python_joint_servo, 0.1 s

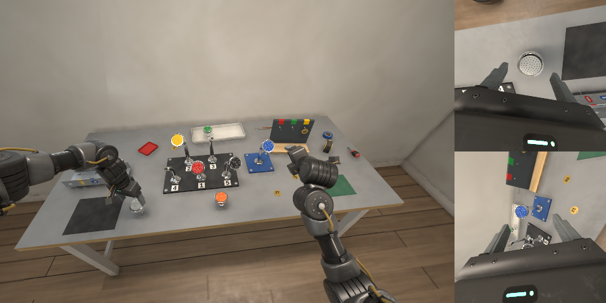R joints 19 7 -21 115 34 -78 49, 622 -222 325, 80 0 -60, -52 -49 -70, 87. L joints 72 44 -104 70 -61 -3 -75, 535 432 126, 0 0 -100, 20 98 0, 87. Torso joints 938. Base. Head 3 45. Camera 131 4 837, 71 3 -70, 5 -100 0
right.servo_j([0.329, 0.118, -0.366, 2.002, 0.586, -1.366, 0.848])
right.gripper.move(0.087)
left.servo_j([1.254, 0.776, -1.807, 1.219, -1.062, -0.058, -1.312])
left.gripper.move(0.087)
torso.move(0.938)
base.move(0.000, 0.000, 0.000)
head.move(0.048, 0.778)

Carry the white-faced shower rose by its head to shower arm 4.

left.servo_j([1.201, 0.732, -1.818, 1.127, -1.005, -0.043, -1.350])
